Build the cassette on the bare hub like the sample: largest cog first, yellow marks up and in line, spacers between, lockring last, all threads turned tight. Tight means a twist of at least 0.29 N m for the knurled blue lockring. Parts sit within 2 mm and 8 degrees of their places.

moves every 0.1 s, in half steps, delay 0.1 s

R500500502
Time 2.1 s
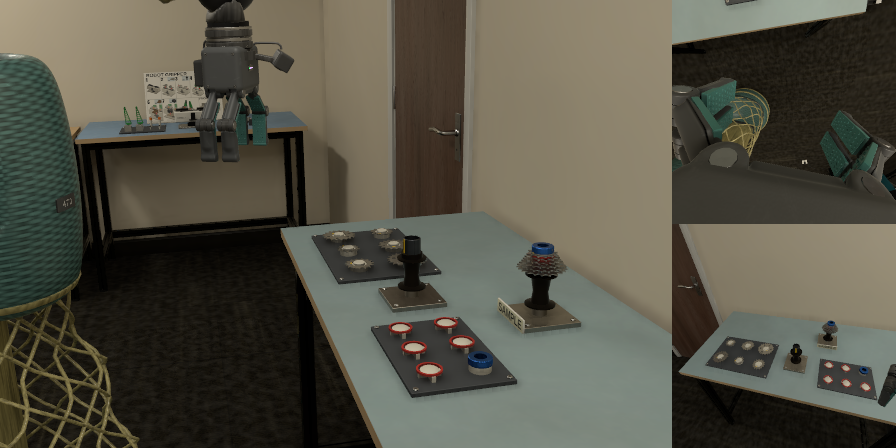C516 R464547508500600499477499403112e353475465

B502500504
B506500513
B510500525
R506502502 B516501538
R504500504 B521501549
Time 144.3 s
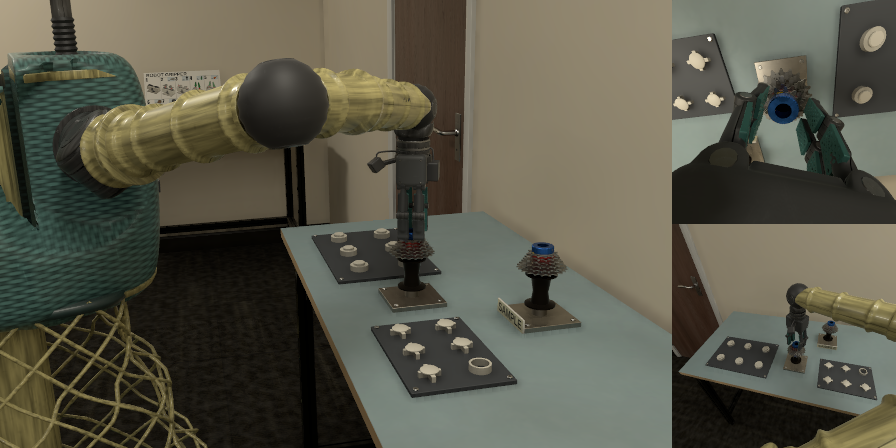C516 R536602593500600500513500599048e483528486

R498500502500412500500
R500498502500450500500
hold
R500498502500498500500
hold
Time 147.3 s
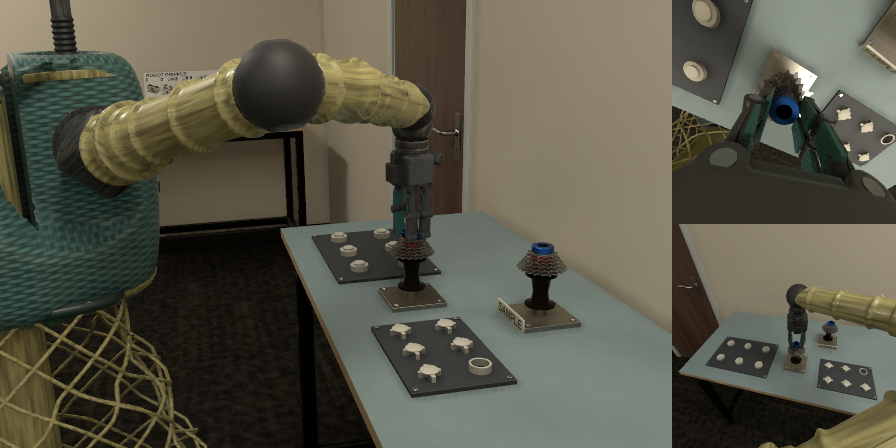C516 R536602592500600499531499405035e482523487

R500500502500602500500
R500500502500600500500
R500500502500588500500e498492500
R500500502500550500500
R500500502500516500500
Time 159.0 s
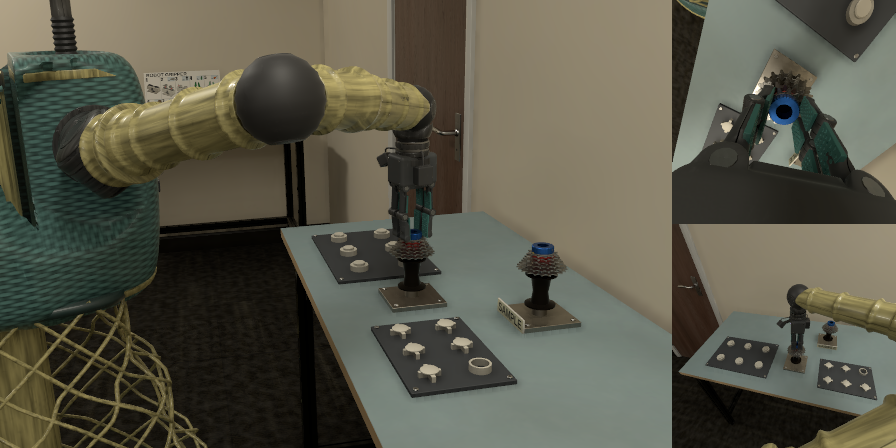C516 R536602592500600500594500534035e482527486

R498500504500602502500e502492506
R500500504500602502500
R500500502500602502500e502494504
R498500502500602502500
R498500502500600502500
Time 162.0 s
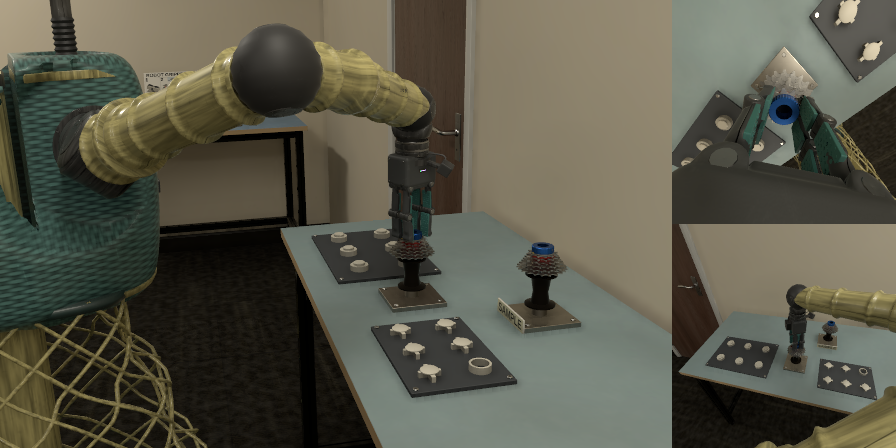C516 R536602592500600500421500439035e481518488

hold
hold
R498500500500506500500
R498500500500512500500e500506498
R498500500500512500500
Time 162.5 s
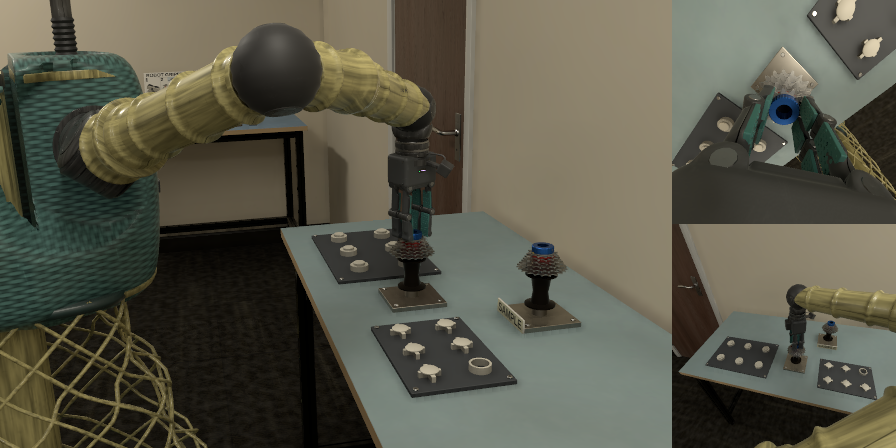C516 R536602592500600500419500442035e481518488

R498500500500510500500
hold
hold
R498500500500506500500
R498500500500512500500
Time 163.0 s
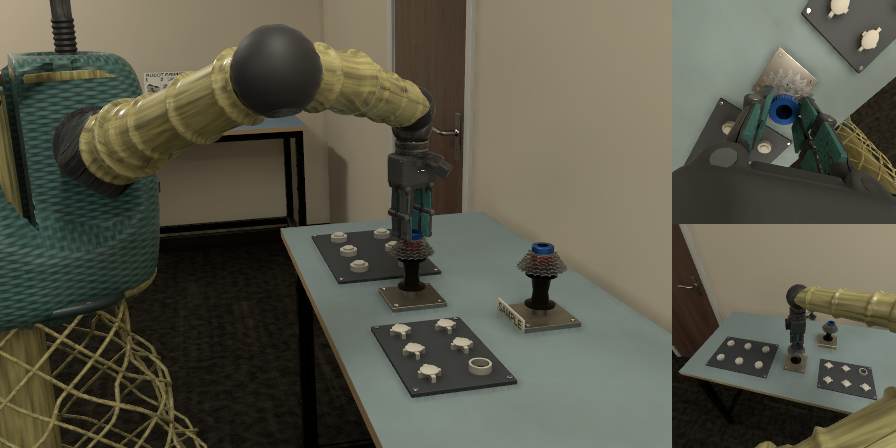C516 R536602592500600500415500447035e481518488

R498500500500512500500
R498500500500508500500
R498500500500504500500
hold
hold
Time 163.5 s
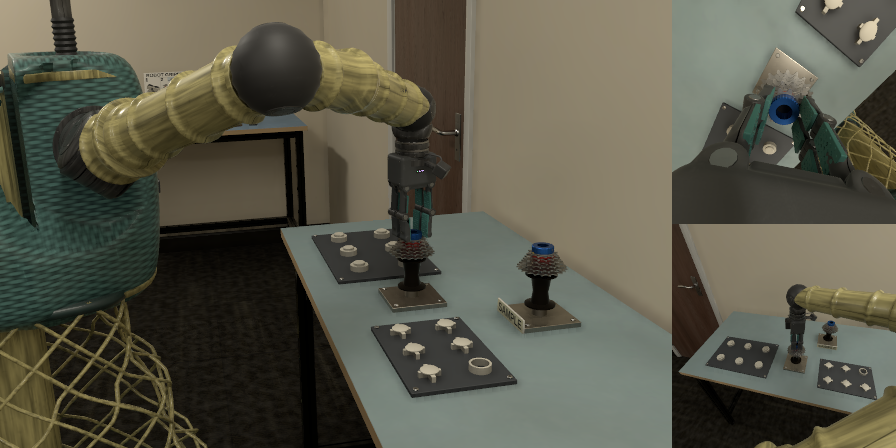C516 R536602592500600500411500455035e481518488

R498500500500506500500
R498500500500512500500
R498500500500512500500
R498500500500510500500
hold
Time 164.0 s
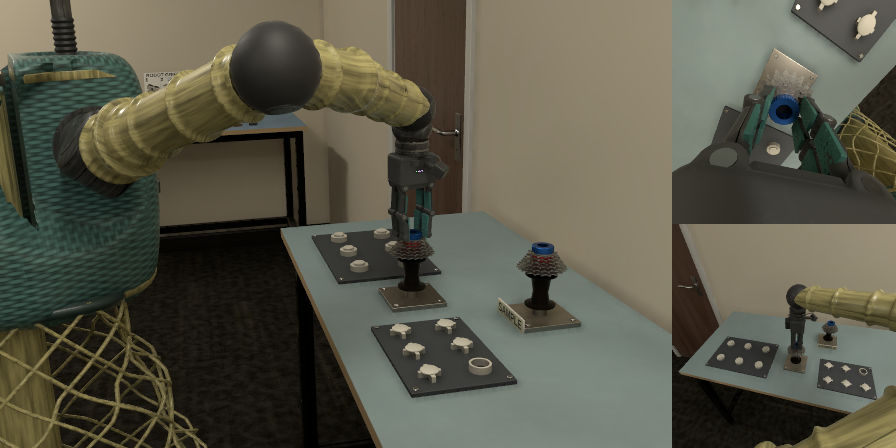C516 R536602592500600500408500461035e481517489

hold
R498500500500506500500
R498500500500510500500
R498500500500512500500
R498500500500510500500e502506500
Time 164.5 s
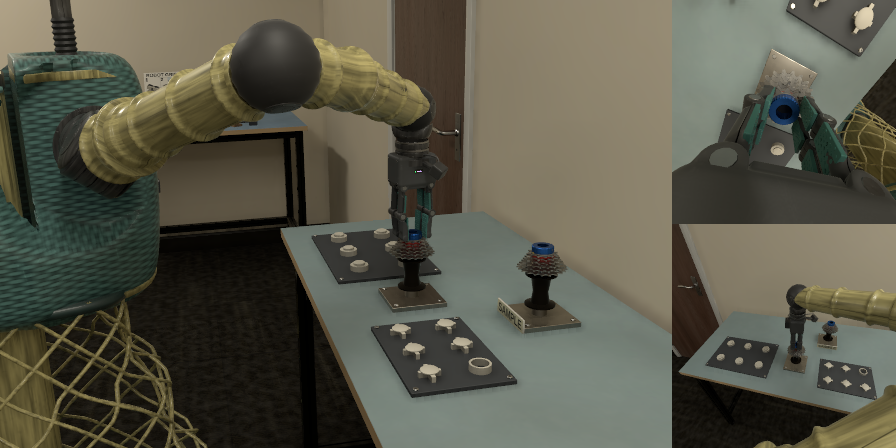C516 R536602592500600500406500467035e481517489

hold
hold
R498500500500508500500
R498500500500514500500
R498500500500514500500
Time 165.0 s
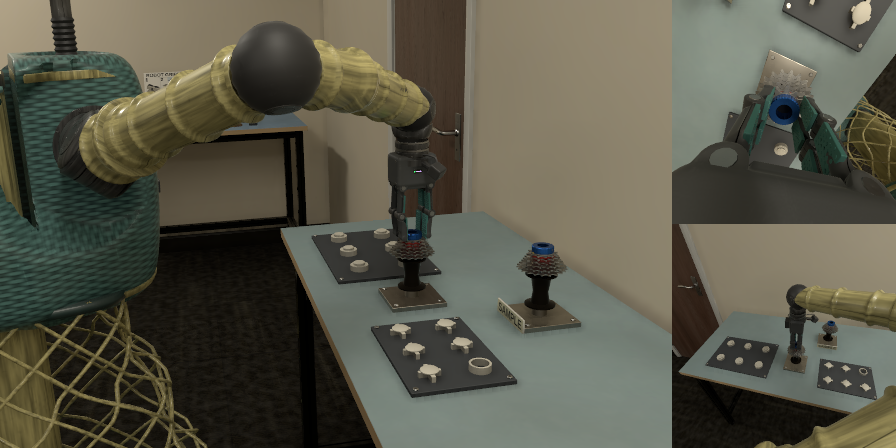C516 R536602592500600500404500472035e481517489

R498500502500510500500
hold
hold
R496500502500508500500
R496500500500514502500
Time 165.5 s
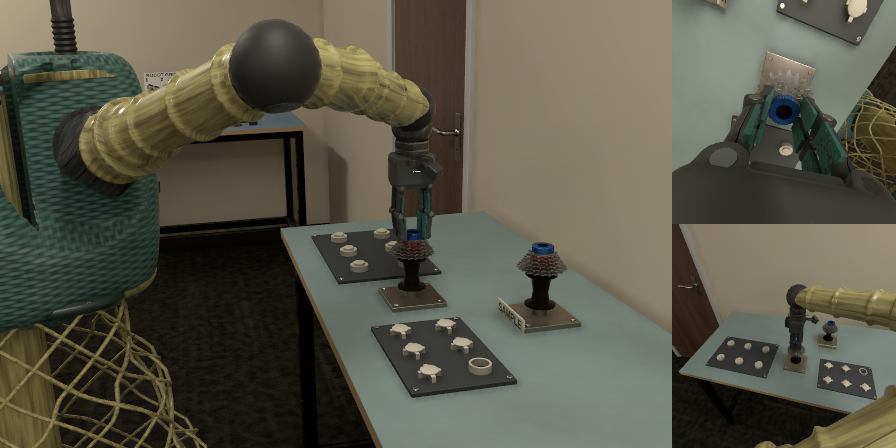C516 R536602592501600500402501479035e481517489

R496500500500514502500
R498500502500510500500
hold
hold
R496500502500506502500
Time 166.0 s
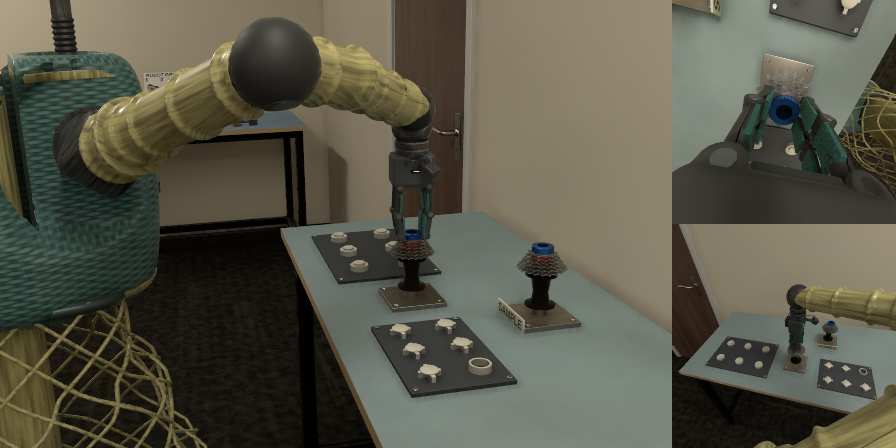C516 R536602592501600500401501488035e480516489

R496500502500512502500
R496500502500512500500
R496500502500508502500
R496500502500504502500
hold
